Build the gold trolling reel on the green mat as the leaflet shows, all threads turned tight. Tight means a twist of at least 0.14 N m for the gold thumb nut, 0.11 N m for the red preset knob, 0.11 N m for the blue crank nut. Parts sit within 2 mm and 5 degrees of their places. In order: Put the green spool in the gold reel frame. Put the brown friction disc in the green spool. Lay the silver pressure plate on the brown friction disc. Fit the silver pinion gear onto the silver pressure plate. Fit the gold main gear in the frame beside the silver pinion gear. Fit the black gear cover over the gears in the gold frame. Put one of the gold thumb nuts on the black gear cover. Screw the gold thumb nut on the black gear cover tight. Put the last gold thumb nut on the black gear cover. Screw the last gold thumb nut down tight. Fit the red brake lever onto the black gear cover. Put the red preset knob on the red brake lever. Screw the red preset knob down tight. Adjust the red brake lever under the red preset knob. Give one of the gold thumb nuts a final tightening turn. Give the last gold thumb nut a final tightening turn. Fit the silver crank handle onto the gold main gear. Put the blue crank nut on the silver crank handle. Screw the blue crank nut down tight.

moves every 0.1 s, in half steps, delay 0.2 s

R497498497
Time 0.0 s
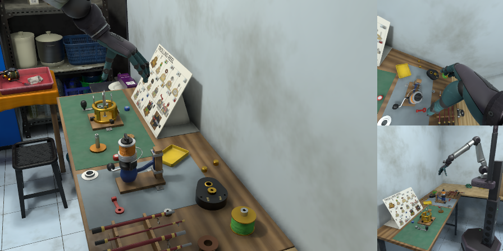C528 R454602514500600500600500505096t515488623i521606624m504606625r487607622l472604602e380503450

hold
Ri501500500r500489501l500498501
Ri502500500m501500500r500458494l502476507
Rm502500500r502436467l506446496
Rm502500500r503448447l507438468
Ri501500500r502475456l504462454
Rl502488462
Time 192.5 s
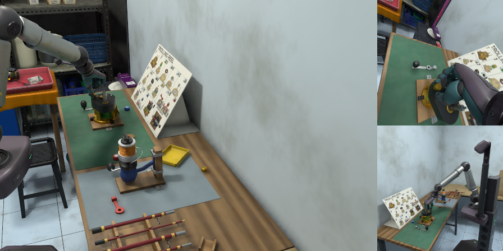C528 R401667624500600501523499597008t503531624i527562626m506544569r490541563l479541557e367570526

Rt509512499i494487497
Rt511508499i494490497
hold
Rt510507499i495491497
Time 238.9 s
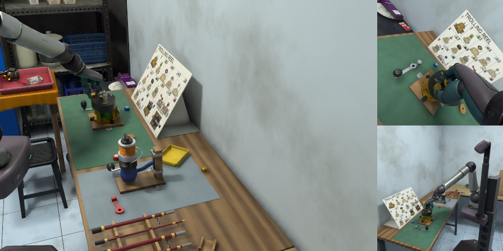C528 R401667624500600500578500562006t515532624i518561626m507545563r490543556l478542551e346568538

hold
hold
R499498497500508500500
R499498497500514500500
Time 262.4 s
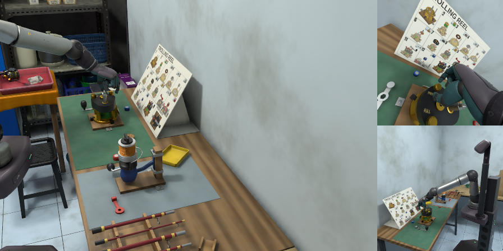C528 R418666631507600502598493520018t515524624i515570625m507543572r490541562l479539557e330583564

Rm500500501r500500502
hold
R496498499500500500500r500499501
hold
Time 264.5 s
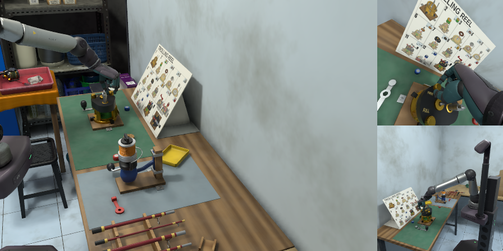C528 R418666631500600500598500520006t516532624i515562625m506544570r490540561l479540555e333582564

hold
Ri502489496m500500497r500501497l500501498
hold
Rm500500497
Rm500500497r499501499l500501499
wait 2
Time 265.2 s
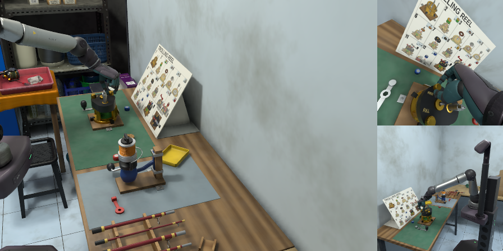C528 R418666631500600500598500520006t515532624i516562625m506544565r490541557l479540552e333582564

Rm500501499r500501499l500501499
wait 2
Rt501506498i501494498m500499502r500499501l500499501
Rt500496500i500504500m500499503r500499503l500499502
Rt498495500i501505500m500499503l501499503
Rt494497500i506503500m500500503r500500503
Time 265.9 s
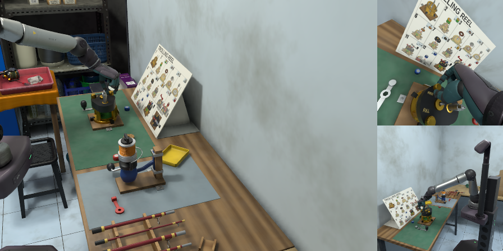C528 R418666631500600500598500520006t516532624i516562625m506544564r490541557l478541551e333582564

Rt489501500i511498500l501500502
Rt487506500i512494500m500500502r500500502
Rt491507500i508493500l500500501
Rt499509500i501492499m500500501
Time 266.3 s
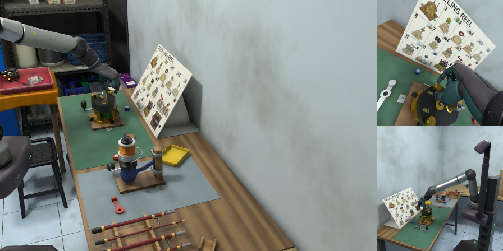C528 R418666631500600500598500520010t507529624i524564625m506544567r490541560l479541554e333582564

Rt507511499i496489498m500500501r500499501l500500501
Rt510512498i493488496
Rt511507499i495491497m500500501r500500501
Ri495492497m500500501
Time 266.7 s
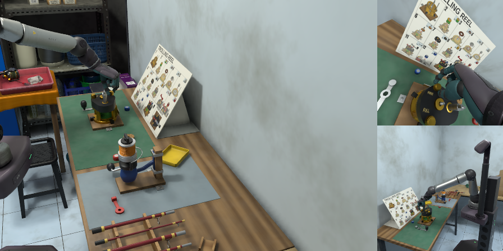C528 R418666631500600500598500520000t504537624i528557625m506543568r490541561l478541555e333582564

Rt511507498
Ri495491496l501499501
Rt511509497i495491496r500500501
Rt512510496i495490495
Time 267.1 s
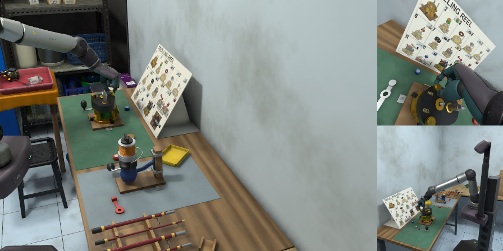C528 R418666631500600500598500520001t506535624i525558626m506543569r490541562l478541556e333582564

Ri495489496
Rt510513496m500500501
Rt508514496
Rt503499500i498501500
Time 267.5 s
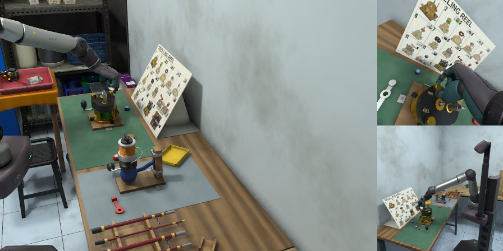C528 R418666631500600500598500520005t512532624i518561626m506543569r490541563l479540557e333582564

Rt503496500i499504500
Rt502496500i499504500
Rt497497499i503503499
Rt490500500i509500500
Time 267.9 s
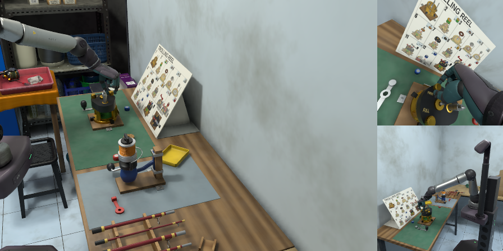C528 R418666631500600500598500520009t516530625i515564626m506544570r490541563l479540557e333582564

Rt486504500i513496500
Rt487507500i511494500
Rt495509500i505492499
Rt504511499i498490498
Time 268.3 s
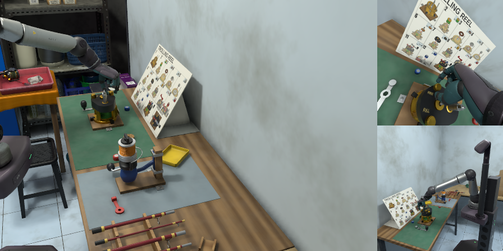C528 R418666631500600500598500520009t505530625i526564626m506544570r490541563l479540557e333582564

Rt510513498i494487496
Rt511508499i494490497
hold
Rt510507499i495492497
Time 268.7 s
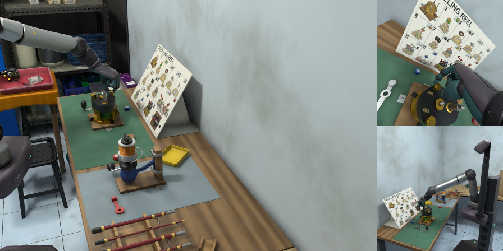C528 R418666631500600500598500520000t504538624i528557625m506544570r490541563l479540557e333582564

Rt511508498i495491496
Rt511508497i494491496
Rt512510496
Rt512511496i495490496
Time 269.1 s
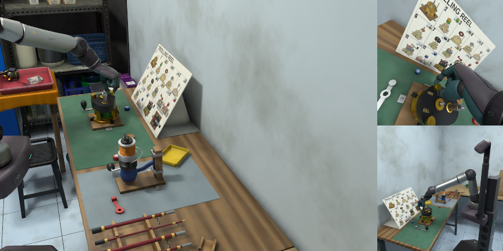C528 R418666631500600500598500520001t506535625i524559625m506544570r490541563l479540557e333582564

Rt511512496i496489496
Rt510513496
Rt504500500i497500500
Rt503498500i499503500
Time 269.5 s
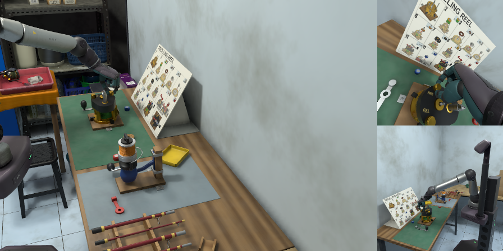C528 R418666631500600500598500520006t513532625i517561626m506544570r490541563l479540557e333582564

Rt502496499i499505499
Rt499497499i501503499
Rt492499500i506501500
Rt487503500i511497500
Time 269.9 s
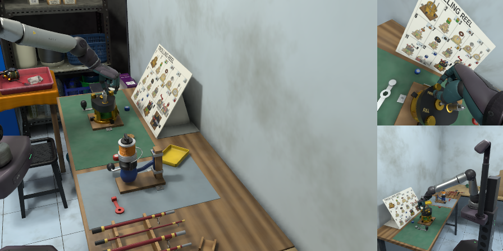C528 R418666631500600500598500520010t517529624i515565625m506544570r490541563l479540557e333582564

Rt486506500i513494500
Rt492507500i508493500
Rt501509500i501491499
Rt508512499i495488497
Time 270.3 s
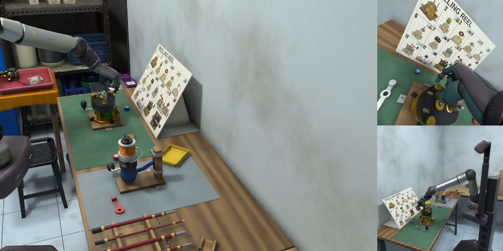C528 R418666631500600500598500520006t503532624i528562625m506544570r490541563l479540557e333582564

Rt510512498i493488496
Rt510507499i494491497
Rt510507499
Rt511507498i496491496
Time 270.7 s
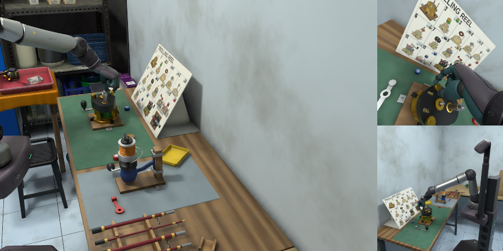C528 R418666631500600500598500520000t504537625i526557625m506544570r490541563l479540557e333582564

Rt511509497i495491496
Rt512509497i495491496
Rt512511496i495490495
Rt511512496i495489496
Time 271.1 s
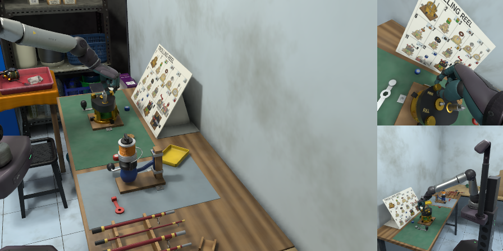C528 R418666631500600500598500520002t507534625i523559626m506544570r490541563l479540557e333582564

Rt510513496
hold
Rt503499500i499501500
Rt502496500i499504500
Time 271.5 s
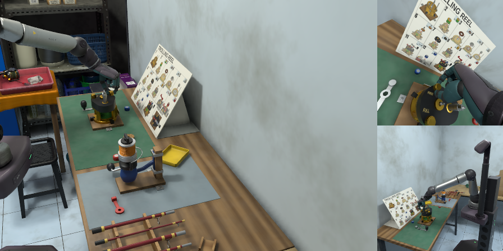C528 R418666631500600500598500520006t514532625i516562625m506544570r490541563l479540557e333582564

Rt501496499
Rt495498499i504502499
Rt489501500i510499500
Rt486505500i514496500
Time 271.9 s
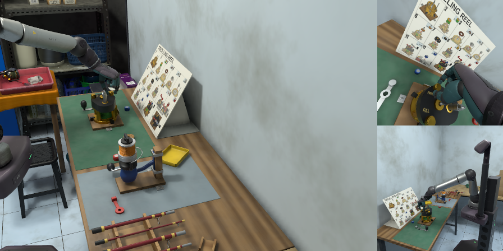C528 R418666631500600500598500520011t516528624i515565625m506544570r490541563l479540557e333582564

Rt489507500i510494500
Rt497509499i504492499
Rt505511499i496489498
Rt510512498i494487496
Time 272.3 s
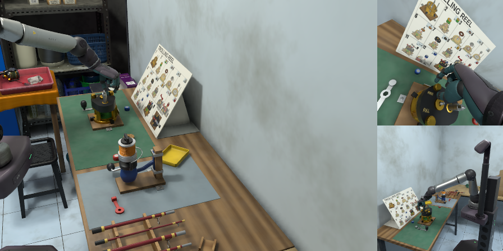C528 R418666631500600500598500520004t502533624i529561625m506544570r490541563l479540557e333582564

Rt511508499i494491497
hold
Rt511508499
Rt511509498i495491496
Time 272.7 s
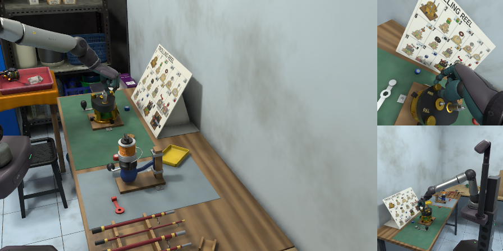C528 R418666631500600500598500520000t504536624i526558625m506544570r490541563l479540557e333582564

Rt512509497i495490496
Rt512510496i494490495
Rt512511496
Rt511512496i496488496
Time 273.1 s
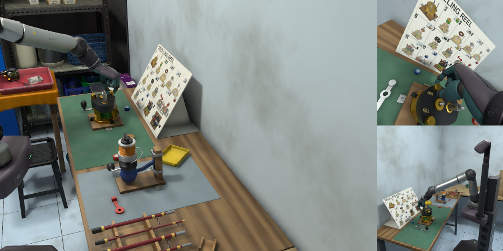C528 R418666631500600500598500520003t507534624i522560626m506544570r490541563l479540557e333582564

hold
Rt504499500i498500500
Rt502496500i500503500
Rt501495500i500504500
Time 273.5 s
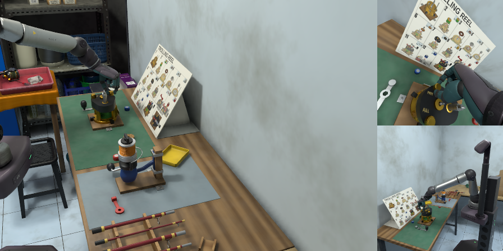C528 R418666631500600500598500520005t516532625i515562626m506544570r490541563l479540557e333582564

Rt498497499i502503499
Rt491500500i507501500
Rt486504500i512497500
Rt486507500i512494500
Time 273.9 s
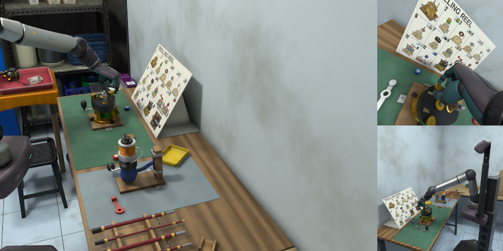C528 R418666631500600500598500520012t515528624i517566625m506544570r490541563l479540557e333582564

Rt493508499i506492499
Rt502510499i499490498
Rt509512499i494488497
Rt510511499i494488497
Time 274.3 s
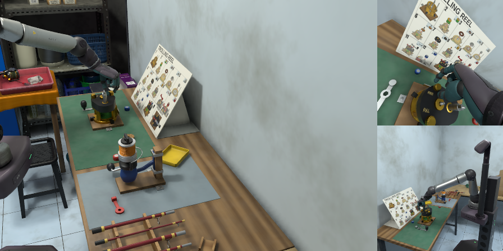C528 R418666631500600500598500520001t501535624i529559625m506544570r490541563l479540557e333582564

Rt510507499i495492497
R499500497t511506499
Rt511507498i495492496
Rt511508497i495491496
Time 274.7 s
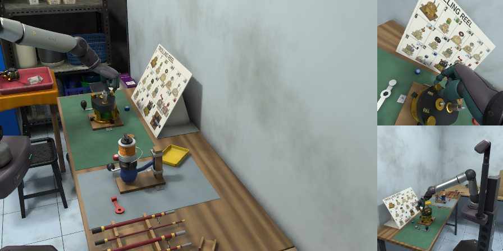C528 R418666631500600500598500520000t504537624i525557625m506544570r490541563l479540557e333582564

Rt511509497i495491496
Rt511510496i495490496
Rt510512496i496489496
Rt509513496
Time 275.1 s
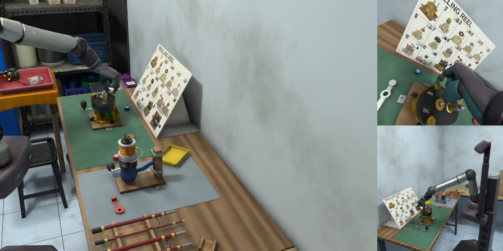C528 R418666631500600500598500520003t509534625i521560625m506544570r490541563l479540557e333582564

hold
Rt503498500i499502500
Rt502495500i499505500
Rt500495500i500504500
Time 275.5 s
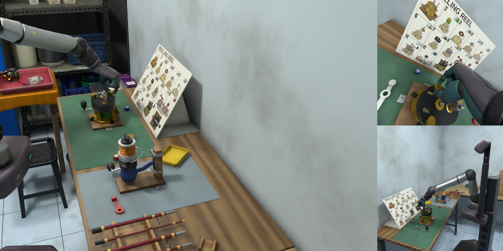C528 R418666631500600500598500520006t515532625i516562625m506544570r490541563l479540557e333582564

Rt494498500i505502500
Rt488502500i511498500
Rt486506500i513495500
Rt490508499i509493499
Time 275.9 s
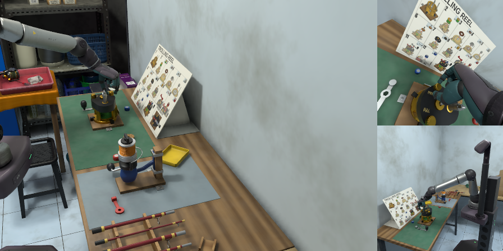C528 R418666631500600500598500520012t513528625i518566625m506544570r490541563l479540557e333582564

Rt499509499i502492499
Rt507511499i496489498
Rt510512498i494487496
Rt511507499i495491497
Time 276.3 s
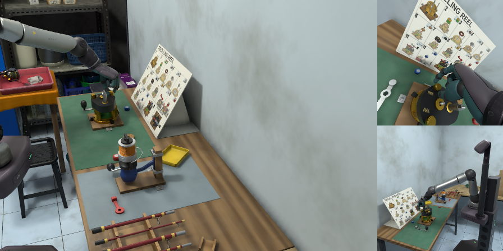C528 R418666631500600500598500520000t503536624i529558625m506544570r490541563l479540557e333582564

Ri495491497
Rt510507498i494492496
Rt510508498
Rt511509497i494491496
